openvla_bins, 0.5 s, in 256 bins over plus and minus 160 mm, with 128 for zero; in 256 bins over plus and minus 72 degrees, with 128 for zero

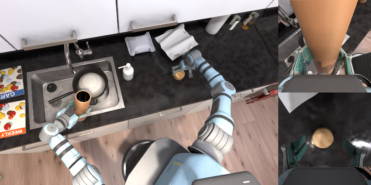R 287 -141 1115, -4 23 97, 99 -12 6, 108. L -302 73 873, 27 -39 88, 83 55 -1, 71. Camera 1052, 7 -32 -94

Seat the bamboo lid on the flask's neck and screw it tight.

123 137 155 118 124 127 145 128 128 128 128 128 128 131
